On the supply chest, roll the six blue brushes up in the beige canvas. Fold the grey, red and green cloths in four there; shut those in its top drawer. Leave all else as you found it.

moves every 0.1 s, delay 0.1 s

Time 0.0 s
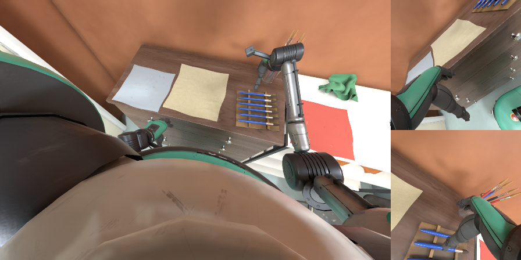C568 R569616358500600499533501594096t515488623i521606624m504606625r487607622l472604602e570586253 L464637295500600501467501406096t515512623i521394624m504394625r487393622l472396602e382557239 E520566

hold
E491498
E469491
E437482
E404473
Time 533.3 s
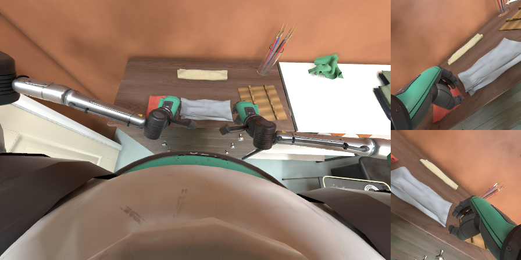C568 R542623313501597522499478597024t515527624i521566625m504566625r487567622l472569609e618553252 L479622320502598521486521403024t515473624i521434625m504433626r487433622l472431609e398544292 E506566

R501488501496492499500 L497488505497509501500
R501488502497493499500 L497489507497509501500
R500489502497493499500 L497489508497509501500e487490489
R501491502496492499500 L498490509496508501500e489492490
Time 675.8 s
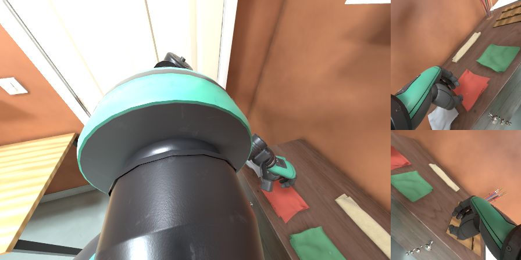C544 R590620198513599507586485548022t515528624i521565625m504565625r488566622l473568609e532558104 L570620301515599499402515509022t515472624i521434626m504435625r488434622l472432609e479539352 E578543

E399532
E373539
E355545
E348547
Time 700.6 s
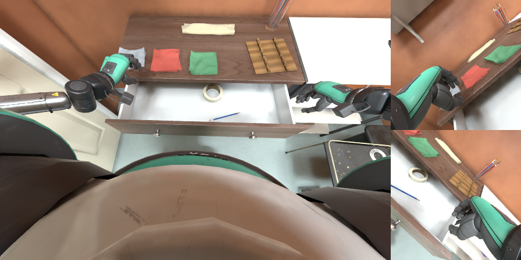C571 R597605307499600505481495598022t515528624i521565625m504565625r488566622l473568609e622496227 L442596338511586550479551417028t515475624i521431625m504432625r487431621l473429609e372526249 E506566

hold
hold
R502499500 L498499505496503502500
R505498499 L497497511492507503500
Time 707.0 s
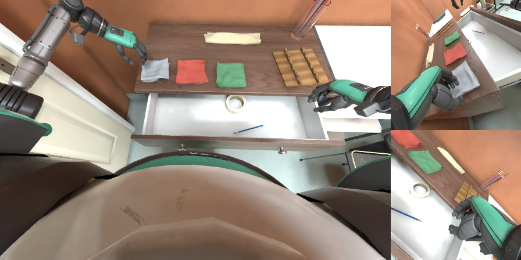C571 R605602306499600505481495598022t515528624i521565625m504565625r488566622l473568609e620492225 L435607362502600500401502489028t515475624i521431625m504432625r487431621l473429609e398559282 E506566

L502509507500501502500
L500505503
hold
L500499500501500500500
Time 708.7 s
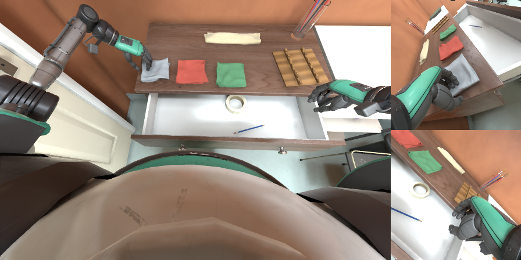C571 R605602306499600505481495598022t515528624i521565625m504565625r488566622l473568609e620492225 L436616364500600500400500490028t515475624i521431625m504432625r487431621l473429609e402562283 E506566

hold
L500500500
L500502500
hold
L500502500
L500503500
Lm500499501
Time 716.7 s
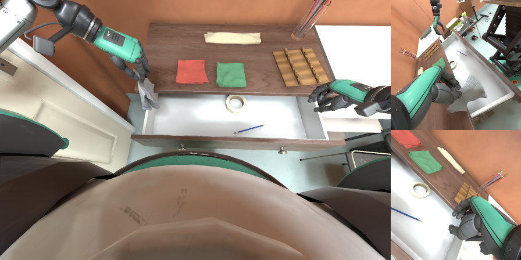C571 R605602306499600505481495598022t515528624i521565625m504565625r488566622l473568609e620492225 L453584319496600501400496504000t515461624i521446625m504448625r487453622l472450609e378546259 E506566

L501517490
L501516491500500501500
L501514493
L501512494
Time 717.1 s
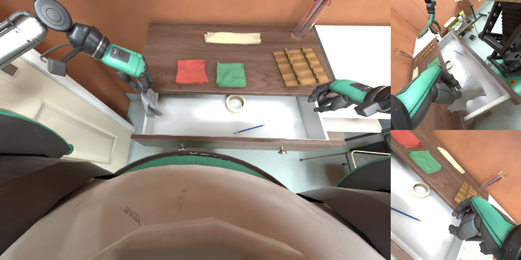C571 R605602306499600505481495598022t515528624i521565625m504565625r488566622l473568609e620492225 L453590315496600501400496504000t515461624i521446625m504448625r487453622l472450609e377545256 E506566

L500509496
L500505498
hold
hold
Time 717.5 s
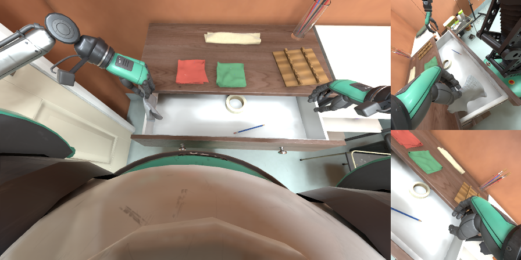C571 R605602306499600505481495598022t515528624i521565625m504565625r488566622l473568609e620492225 L453594313495600501400495504000t515461624i521446625m504448625r487453622l472450609e376544255 E506566

hold
hold
hold
hold
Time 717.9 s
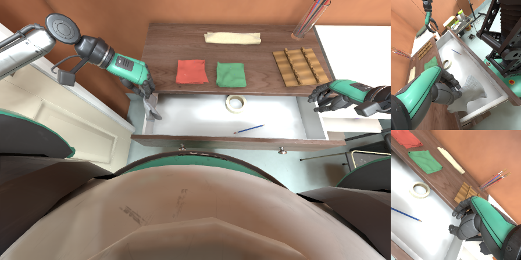C571 R605602306499600505481495598022t515528624i521565625m504565625r488566622l473568609e620492225 L454594313495600501400495504000t515461624i521446625m504448625r487453622l472450609e376544255 E506566

hold
hold
hold
hold
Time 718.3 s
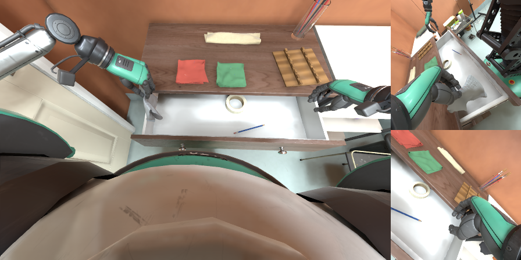C571 R605602306499600505481495598022t515528624i521565625m504565625r488566622l473568609e620492225 L454594313495600501400495504000t515461624i521446625m504448625r487453622l472450609e376544255 E506566

hold
hold
hold
hold
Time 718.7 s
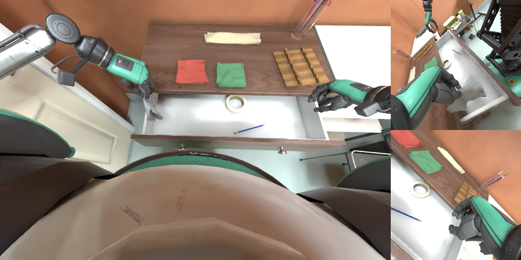C571 R605602306499600505481495598022t515528624i521565625m504565625r488566622l473568609e620492225 L454594313495600501400495504000t515461624i521446625m504448625r487453622l472450609e376544255 E506566

hold
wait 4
L500503500
L500506500500500501500
L501508500
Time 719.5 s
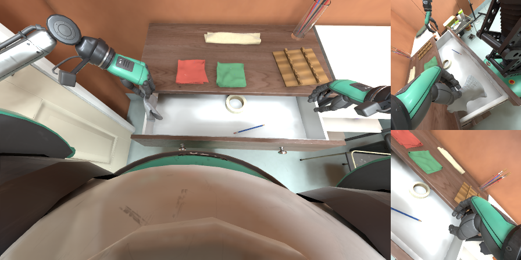C571 R605602306499600505481495598022t515528624i521565625m504565625r488566622l473568609e620492225 L453595313495600501400495504000t515461624i521446625m504448625r487453622l472450609e376545255 E506566

L501508500500500501500
L501510499500500501500
L501511499500500501500
L500512500500500502500
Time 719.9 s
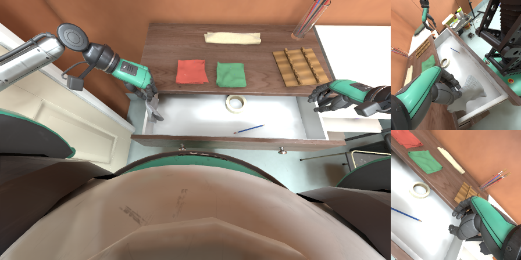C571 R605602306499600505481495598022t515528624i521565625m504565625r488566622l473568609e620492225 L454599313494600500400494504000t515461624i521446625m504448625r487453622l472450609e377547256 E506566

L500513500
L501514500500500502500
L501515500
L500515500501500502500
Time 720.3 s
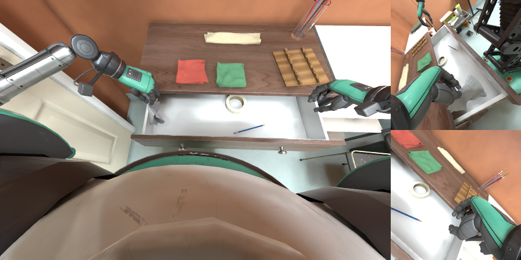C571 R605602306499600505481495598022t515528624i521565625m504565625r488566622l473568609e620492225 L454605313491600500401491504000t515461624i521446625m504448625r487453622l472450609e378550256 E506566

L500515499
L500514500500499502500
L500514500500499503500
L500514500500500504500
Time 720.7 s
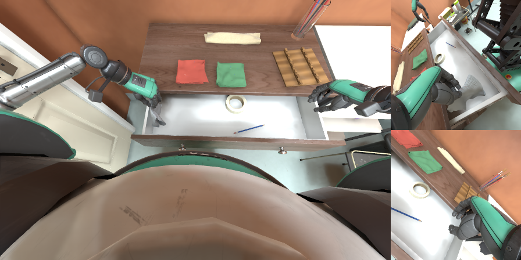C571 R605602306499600505481495598022t515528624i521565625m504565625r488566622l473568609e620492225 L454612313488599500401488503000t515461624i521446625m504448625r487453622l472450609e380553256 E506566

L499514500500500505500
L497514500501500506500
L497514500501500506500
L497514500500500506500
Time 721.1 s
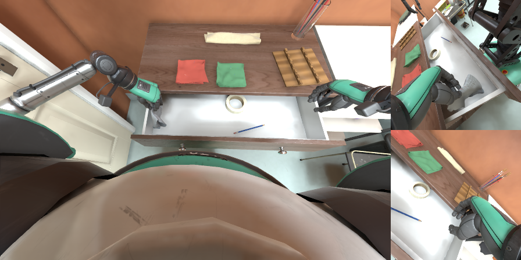C571 R605602306499600505481495598022t515528624i521565625m504565625r488566622l473568609e620492225 L453619313480598501402480503000t515461624i521446625m504448625r487453622l472450609e381556257 E506566

L498514500500500506500
L499514500501500506500
L501514500501500505500
L504514499500500505500
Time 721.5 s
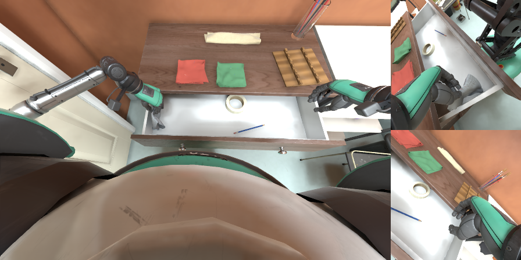C571 R605602306499600505481495598022t515528624i521565625m504565625r488566622l473568609e620492225 L452625313471596501404471503000t515461624i521446625m504448625r487453622l472450609e384560258 E506566

L507513500500501505500
L509512500
L510509499
L507505499
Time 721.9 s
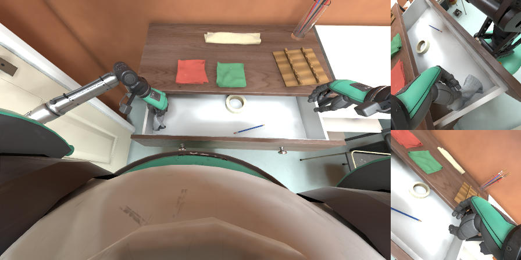C571 R605602306499600505481495598022t515528624i521565625m504565625r488566622l473568609e620492225 L455631313466594501406466504000t515461624i521446625m504448625r487453622l472450609e388565260 E506566

hold
hold
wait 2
L506503500500500501500
L512507499
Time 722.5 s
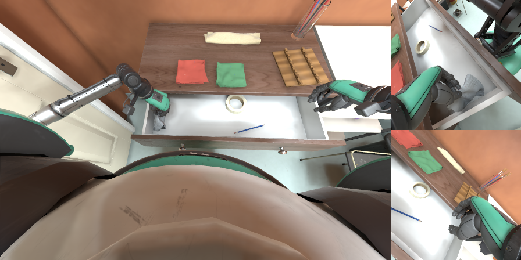C571 R605602306499600505481495598022t515528624i521565625m504565625r488566622l473568609e620492225 L456631313467594501406467504000t515461624i521446625m504448625r487453622l472450609e389566261 E506566

L513509499
L512509500
L511510499500500499500
L511511499
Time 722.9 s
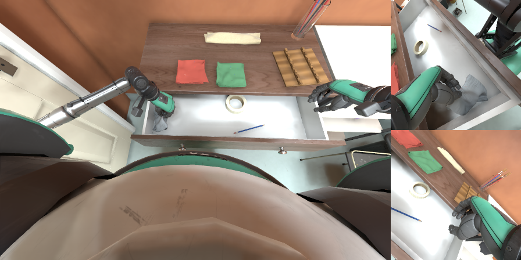C571 R605602306499600505481495598022t515528624i521565625m504565625r488566622l473568609e620492225 L461635313466594501406466504000t515461624i521446625m504448625r487453622l472450609e393570262 E506566

L511511499500500499500
L511510500
L510510500501500499500
L510510499
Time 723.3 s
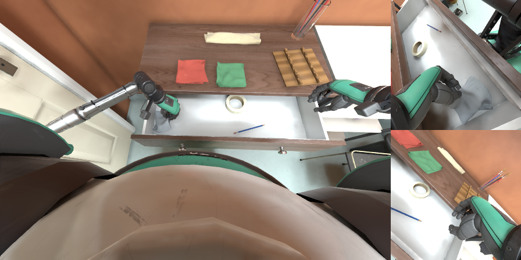C571 R605602306499600505481495598022t515528624i521565625m504565625r488566622l473568609e620492225 L466640313467594501406467504000t515461624i521446625m504448625r487453622l472450609e397574263 E506566

L510511499500500499500
L511511499500500498500
L511510499500500498500
L510510499500500498500
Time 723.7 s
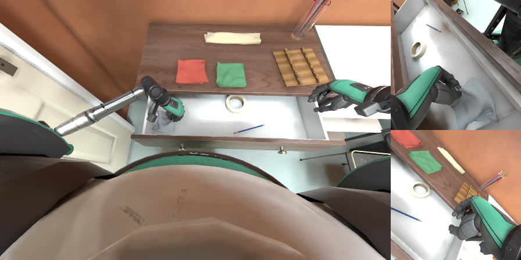C571 R605602306499600505481495598022t515528624i521565625m504565625r488566622l473568609e620492225 L470645313468595501405468504000t515461624i521446625m504448625r487453622l472450609e400577263 E506566

L510509500500500497500
L509508499500500497500
L508508499500500498500
L508508500500500498500
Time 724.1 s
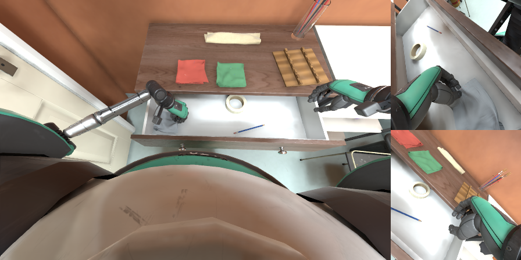C571 R605602306499600505481495598022t515528624i521565625m504565625r488566622l473568609e620492225 L475649312472596501404472504000t515461624i521446625m504448625r487453622l472450609e403579263 E506566

L507506500500500497500
L506505500
L506505500500500498500
L505505500500500498500
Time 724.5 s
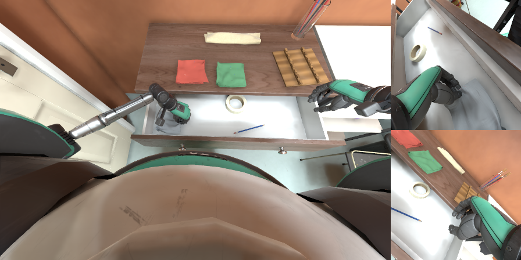C571 R605602306499600505481495598022t515528624i521565625m504565625r488566622l473568609e620492225 L478652312475597501403475504000t515461624i521446625m504448625r487453622l472450609e405581263 E506566

L504504499500499498500
L503503499500500498500
L502501500
hold
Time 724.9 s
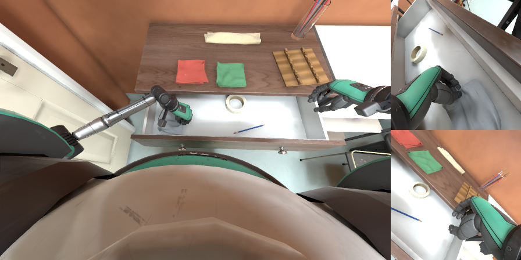C571 R605602306499600505481495598022t515528624i521565625m504565625r488566622l473568609e620492225 L480654312478597501403478504000t515461624i521446625m504448625r487453622l472450609e406582263 E506566

L500500500
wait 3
L501500500
Lt501495498i500501499m500499500r500495500l500496501
L502499500t500504499i500494500m500491500r499485501l499489501
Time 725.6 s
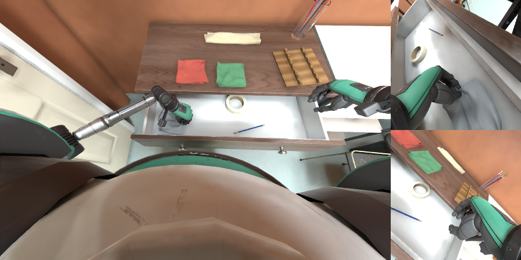C571 R605602306499600505481495598022t515528624i521565625m504565625r488566622l473568609e620492225 L480654312478598501403478504000t515461624i521445625m504448625r487453622l472450609e406582263 E506566

L502499500t500511500i500489500m500487500r500484500l500482501
L502498500t500513500i500489500m500488500l501487499
L502498499501499500500t500509500i500493500r501493499l501493499
Lt500503500i500498500l501497499
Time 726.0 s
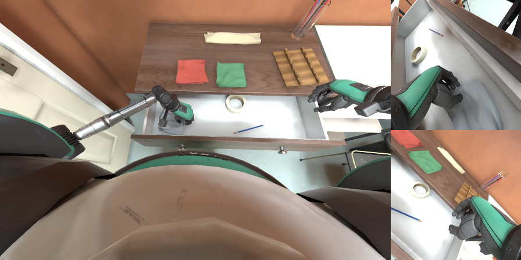C571 R605602306499600505481495598022t515528624i521565625m504565625r488566622l473568609e620492225 L481653312478598501403478504022t515471624i521435625m504435625r487436622l472434610e407582263 E506566

L500500500l500498500
hold
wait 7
L501500499
hold
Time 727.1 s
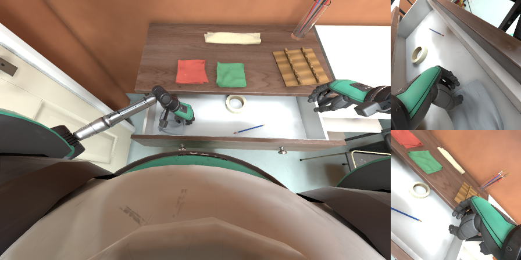C571 R605602306499600505481495598022t515528624i521565625m504565625r488566622l473568609e620492225 L481653312478598501403478503024t515473624i521434625m504433625r488433621l472431609e407582263 E506566

hold
hold
L503494500499501498500
L506487501499501496500
L505479501500500495500
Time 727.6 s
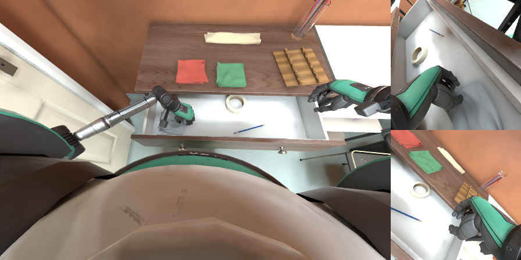C571 R605602306499600505481495598022t515528624i521565625m504565625r488566622l473568609e620492225 L482653312479598501402479504024t515473624i521434625m504433625r488433621l472431609e407582263 E506566

L503474500500500495500
L501471500499500495500
L500470500499500495500
L499470501500500496500
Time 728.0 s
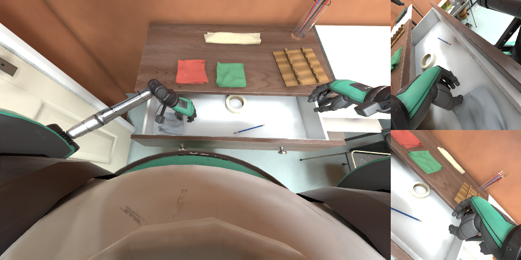C571 R605602306499600505481495598022t515528624i521565625m504565625r488566622l473568609e620492225 L484642312487599500401487504024t515473624i521434625m504433625r488433621l472431609e403580263 E506566

L499471501500500496500
L498471503499500496500
L499471503499500497500
L499471503500500497500
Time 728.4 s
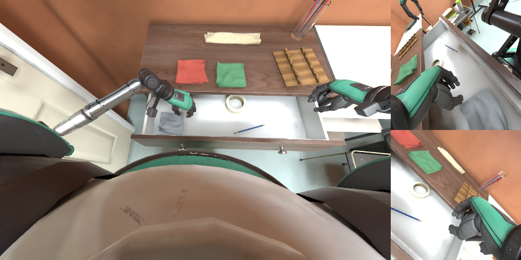C571 R605602306499600505481495598022t515528624i521565625m504565625r488566622l473568609e620492225 L484629313493600500400493504024t515473624i521434625m504433625r488433621l472431609e399576263 E506566

L499472503500500497500
L498473504499500497500
L498475504499500497500
L498480503
